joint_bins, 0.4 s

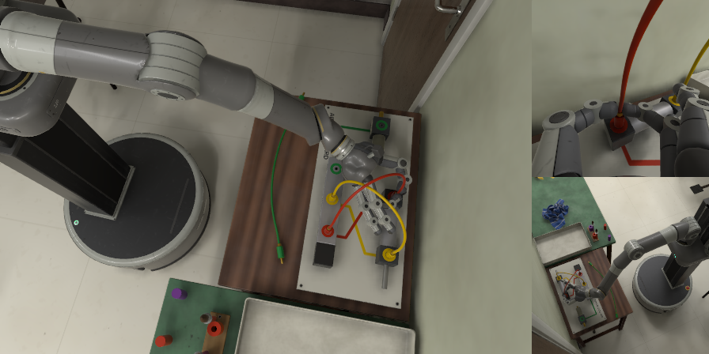R joints -1 85 17 60 54 -60 70, 946 5 87, 88 -39 -29, -40 -92 1, 2, tips 0 -15 156, 30 95 176, 0 10 158, -30 98 175. Torso joints 873. Camera 715 -340 1008, -11 33 -94, 97 23 -3

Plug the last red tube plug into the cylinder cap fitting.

128 126 128 130 128 127 128 0 128 126 130 128 131 126 128 131 130 128 131 126 128
